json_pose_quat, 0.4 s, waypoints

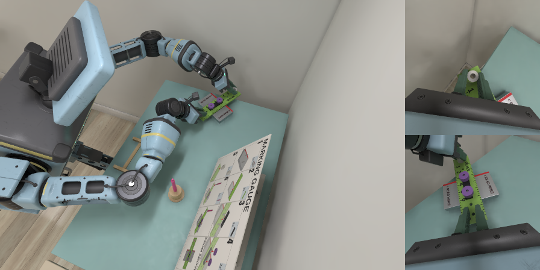R 576 208 39, 55 51 -66, 69 -73 1, 14. L 707 350 46, 64 11 -76, 17 -99 -1, 23. Base. Camera 647 -447 862, -6 55 -84, 99 11 0
{"right": {"position": [0.576, 0.208, 0.039], "rotation": [0.149, -0.848, -0.338, -0.381], "gripper": 0.014}, "left": {"position": [0.707, 0.350, 0.046], "rotation": [0.031, -0.935, -0.077, -0.346], "gripper": 0.023}, "base": [0.000, 0.000, 0.000]}

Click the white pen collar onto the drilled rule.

{"right": {"position": [0.576, 0.208, 0.037], "rotation": [0.148, -0.848, -0.338, -0.380]}, "left": {"gripper": 0.037}}
